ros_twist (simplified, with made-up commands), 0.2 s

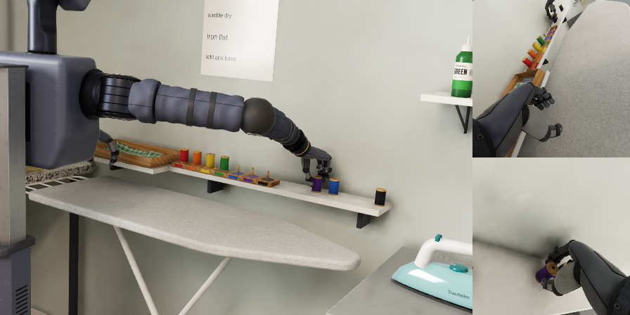R 621 -600 1009, 23 -15 -96, 81 -52 28, 27, tips 15 24 125, 24 66 126, 7 66 126, -10 40 66, -21 39 60. L 508 134 982, 5 -7 -100, -49 87 -9, 45, tips 15 -17 124, 21 -77 125, 4 -76 126, -13 -78 122, -28 -79 109. Base. Camera -1102 -988 1403, 92 35 -19, 37 -93 7

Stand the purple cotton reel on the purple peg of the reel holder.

right_twist: {linear: {x: 0.000, y: 0.000, z: 0.000}, angular: {x: 0.00, y: 0.00, z: 0.00}}
right_gripper: {position: 0.012}
right_thumb: {thumb_x: 0.004, thumb_y: 0.039, thumb_z: -0.009}
right_index: {index_x: -0.004, index_y: 0.005, index_z: -0.004}
right_middle: {middle_x: -0.005, middle_y: -0.021, middle_z: -0.008}
right_ring: {ring_x: 0.000, ring_y: 0.000, ring_z: -0.005}
right_little: {little_x: -0.003, little_y: -0.003, little_z: -0.006}
left_twist: {linear: {x: 0.000, y: 0.000, z: 0.000}, angular: {x: 0.00, y: 0.00, z: 0.00}}
left_gripper: {position: 0.045}
left_thumb: {thumb_x: 0.000, thumb_y: 0.000, thumb_z: 0.000}
left_index: {index_x: 0.000, index_y: 0.000, index_z: 0.000}
left_middle: {middle_x: 0.000, middle_y: 0.000, middle_z: 0.000}
left_ring: {ring_x: 0.000, ring_y: 0.000, ring_z: 0.000}
left_little: {little_x: 0.000, little_y: 0.000, little_z: 0.000}
cmd_vel: {linear: {x: 0.000, y: 0.000}, angular: {z: 0.00}}
